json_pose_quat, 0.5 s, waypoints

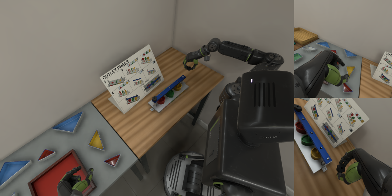R 259 -561 143, 2 0 -100, 100 -3 2, 24, tips 15 25 124, 24 64 125, 6 64 125, -10 43 56, -22 42 51. L 522 254 323, 14 -75 -64, -98 -18 -1, 18, tips 15 -24 124, 15 -70 126, 7 -44 74, -10 -40 66, -21 -39 59. Base. Camera 245 258 886, 24 -53 -81, -94 -32 -6
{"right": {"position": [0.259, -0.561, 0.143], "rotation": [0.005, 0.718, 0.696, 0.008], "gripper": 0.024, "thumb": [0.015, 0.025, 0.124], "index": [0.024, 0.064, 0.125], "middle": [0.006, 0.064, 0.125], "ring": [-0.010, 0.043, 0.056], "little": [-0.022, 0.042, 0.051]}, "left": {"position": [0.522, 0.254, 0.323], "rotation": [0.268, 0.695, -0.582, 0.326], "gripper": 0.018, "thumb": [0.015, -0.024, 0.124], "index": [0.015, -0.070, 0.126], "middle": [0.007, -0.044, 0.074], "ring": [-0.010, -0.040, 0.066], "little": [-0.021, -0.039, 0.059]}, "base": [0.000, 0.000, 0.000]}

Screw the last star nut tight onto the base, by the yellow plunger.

{"right": {"position": [0.283, -0.519, 0.139], "rotation": [0.004, 0.584, 0.812, 0.008], "gripper": 0.010, "thumb": [0.015, 0.035, 0.122], "index": [0.023, 0.060, 0.124], "middle": [0.006, 0.058, 0.123], "ring": [-0.010, 0.043, 0.055], "little": [-0.021, 0.042, 0.051]}, "left": {"position": [0.522, 0.253, 0.323], "rotation": [0.269, 0.695, -0.582, 0.326], "gripper": 0.017, "thumb": [0.016, -0.025, 0.124], "index": [0.016, -0.070, 0.126], "middle": [0.007, -0.044, 0.075], "little": [-0.022, -0.040, 0.059]}, "base": [0.000, 0.000, -0.001]}
